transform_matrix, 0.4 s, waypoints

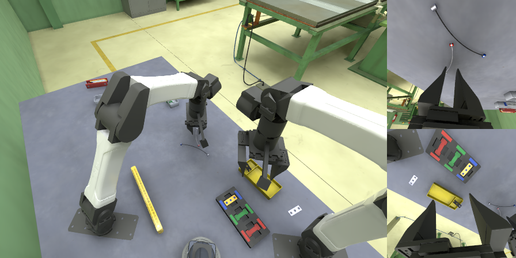R 203 -135 138, -2 -2 -100, 2 100 -2, 75. L 421 62 35, 30 7 -95, -18 98 2, 23. Camera -83 9 642, 65 8 -76, 12 -99 0
right matrix: -1.000 0.024 -0.019 0.203 0.024 1.000 -0.015 -0.135 0.018 -0.016 -1.000 0.138; gripper: 0.075
left matrix: -0.937 -0.176 0.301 0.421 -0.162 0.984 0.072 0.062 -0.309 0.019 -0.951 0.035; gripper: 0.023

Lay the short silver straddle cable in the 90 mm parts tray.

right matrix: -1.000 0.023 -0.019 0.203 0.024 1.000 -0.015 -0.135 0.018 -0.015 -1.000 0.138
left matrix: -0.936 -0.177 0.304 0.422 -0.163 0.984 0.072 0.062 -0.312 0.017 -0.950 0.014
